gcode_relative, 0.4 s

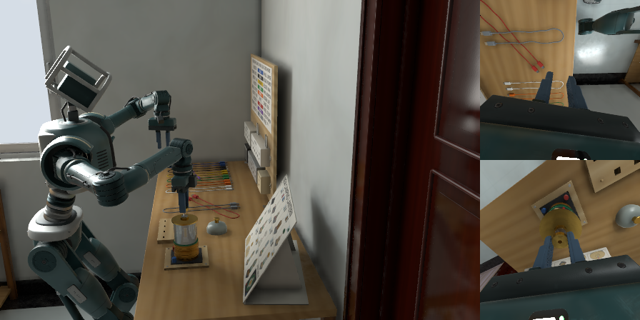R 421 -270 194, 0 -1 -100, 27 96 -1, 26. L 340 231 281, 0 0 -100, -97 26 0, 27. Base. Camera 440 -1783 805, 11 95 -29, 99 -12 -1

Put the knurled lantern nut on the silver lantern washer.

T1 G91 G1 X0.0 Y1.5 Z-2.0 A0.0 B0.4 C0.3 S20.9
